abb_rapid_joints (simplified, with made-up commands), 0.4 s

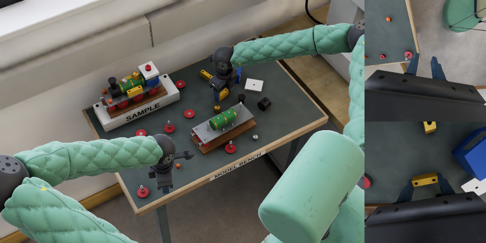R joints 86 60 -112 93 -94 64 33, 771 -472 20, 0 0 -100, 3 -100 0, 58. L joints 115 22 -130 127 92 -53 151, 556 11 173, 1 0 -100, -82 58 -1, 31. Torso joints 802. Base. Camera -73 438 1552, 45 -37 -81, -67 -74 -4
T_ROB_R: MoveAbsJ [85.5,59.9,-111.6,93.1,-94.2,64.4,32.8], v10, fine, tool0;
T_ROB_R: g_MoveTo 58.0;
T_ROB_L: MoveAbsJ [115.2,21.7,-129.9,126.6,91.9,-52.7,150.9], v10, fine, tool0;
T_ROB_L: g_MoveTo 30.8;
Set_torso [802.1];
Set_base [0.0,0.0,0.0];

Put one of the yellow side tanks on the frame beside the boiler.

T_ROB_R: MoveAbsJ [86.9,60.8,-110.9,94.3,-93.9,66.2,32.9], v20, fine, tool0;
T_ROB_R: g_MoveTo 48.1;
T_ROB_L: MoveAbsJ [115.2,21.7,-129.9,126.7,91.9,-52.6,151.0], v10, fine, tool0;
